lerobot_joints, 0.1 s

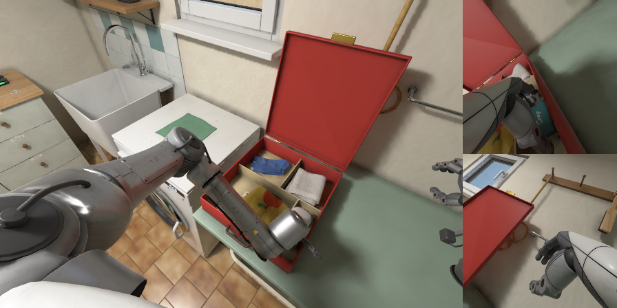R joints 10 49 -25 106 -28 -21 79, 683 -315 300, 74 18 -65, 64 10 76, 43, tips 14 21 134, 25 80 135, 6 81 135, -11 81 131. L joints 59 26 -105 105 10 -71 108, 509 -32 42, 0 0 -100, -98 22 0, 91, tips 10 2 134, 25 -105 136, 7 -105 135, -11 -105 131. Torso joints 912. Base. Head 26 46. Camera 128 33 762, 63 30 -72, 44 -90 0
{"right_j1.pos": 10.3, "right_j2.pos": 48.9, "right_j3.pos": -25.0, "right_j4.pos": 106.5, "right_j5.pos": -28.1, "right_j6.pos": -20.7, "right_j7.pos": 78.9, "right_grip.pos": 41, "right_thumb_x.pos": 13.8, "right_thumb_y.pos": 21.3, "right_thumb_z.pos": 134.0, "right_index_x.pos": 24.8, "right_index_y.pos": 80.3, "right_index_z.pos": 135.2, "right_middle_x.pos": 6.2, "right_middle_y.pos": 80.5, "right_middle_z.pos": 134.9, "right_ring_x.pos": -11.4, "right_ring_y.pos": 81.1, "right_ring_z.pos": 131.4, "left_j1.pos": 58.8, "left_j2.pos": 25.9, "left_j3.pos": -105.5, "left_j4.pos": 105.3, "left_j5.pos": 10.4, "left_j6.pos": -71.4, "left_j7.pos": 108.0, "left_grip.pos": 88, "left_thumb_x.pos": 9.9, "left_thumb_y.pos": 2.4, "left_thumb_z.pos": 133.9, "left_index_x.pos": 25.0, "left_index_y.pos": -104.6, "left_index_z.pos": 135.5, "left_middle_x.pos": 6.8, "left_middle_y.pos": -105.0, "left_middle_z.pos": 134.9, "left_ring_x.pos": -11.2, "left_ring_y.pos": -104.9, "left_ring_z.pos": 131.0, "t1.pos": 911.9, "forward.pos": 0.0, "left.pos": 0.0, "turn_left.pos": 0.0, "pan.pos": 25.8, "tilt.pos": 45.8}

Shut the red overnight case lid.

{"right_j1.pos": 13.5, "right_j2.pos": 49.7, "right_j3.pos": -26.3, "right_j4.pos": 106.8, "right_j5.pos": -22.0, "right_j6.pos": -22.7, "right_j7.pos": 81.8, "right_grip.pos": 54, "right_thumb_x.pos": 13.0, "right_thumb_y.pos": 14.7, "right_thumb_z.pos": 134.0, "right_index_x.pos": 24.8, "right_index_y.pos": 86.6, "right_index_z.pos": 135.2, "right_middle_x.pos": 6.2, "right_middle_y.pos": 86.9, "right_middle_z.pos": 134.9, "right_ring_x.pos": -11.4, "right_ring_y.pos": 87.5, "right_ring_z.pos": 131.4, "left_j1.pos": 60.4, "left_j2.pos": 26.9, "left_j3.pos": -104.6, "left_j4.pos": 108.3, "left_j5.pos": 12.1, "left_j6.pos": -73.3, "left_j7.pos": 107.7, "left_grip.pos": 87, "left_thumb_x.pos": 9.8, "left_thumb_y.pos": 2.2, "left_thumb_z.pos": 133.9, "left_index_x.pos": 25.0, "left_index_y.pos": -105.2, "left_index_z.pos": 135.5, "left_middle_x.pos": 6.8, "left_middle_y.pos": -105.4, "left_middle_z.pos": 134.9, "left_ring_x.pos": -11.1, "left_ring_y.pos": -105.0, "left_ring_z.pos": 131.0, "t1.pos": 912.4, "forward.pos": 0.0, "left.pos": 0.0, "turn_left.pos": 0.0, "pan.pos": 25.8, "tilt.pos": 45.8}
